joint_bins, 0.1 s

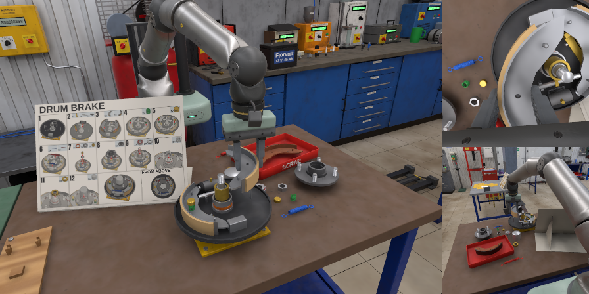R joints -1 55 14 59 -12 68 27, 710 91 153, 0 0 -100, -23 -97 0, 41. Torso joints 587. Camera 1232 -169 487, -84 31 -44, 37 93 -6

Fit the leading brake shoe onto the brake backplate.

129 131 130 130 125 124 116 1 128
